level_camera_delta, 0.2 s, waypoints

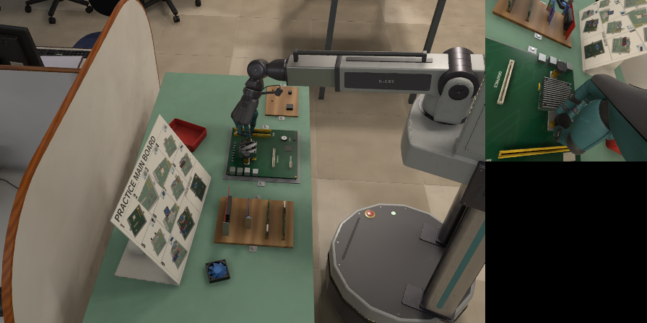R 20 1160 1301, 8 99 10, -55 13 -82, 16, tips 15 30 122, 25 60 122, 6 63 122, -8 29 66, -17 31 57. Base. Camera 1228, 0 71 71, 100 0 0

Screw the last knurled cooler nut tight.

R500500500501560501485t504526489i497488497m499486494r500500497l500500501 B500500500
